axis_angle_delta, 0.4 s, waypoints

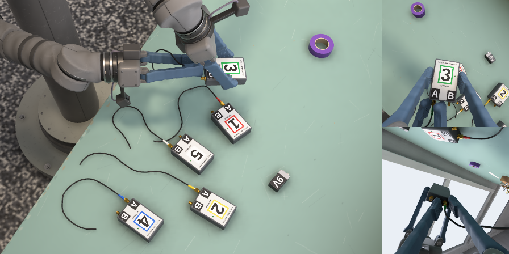R 540 75 167, 63 77 -8, -69 52 -49, 16. L 592 112 174, 27 33 -91, 77 -64 0, 53. Camera 952 -343 1081, -31 31 -90, 69 72 1

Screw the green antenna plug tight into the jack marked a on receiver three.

right position: 0.0 0.0 0.0; rotation: -0.63 -0.78 0.08 34.2
left position: -0.1 -0.1 0.0; rotation: 0.59 -0.13 -0.80 0.3; gripper: 4.4
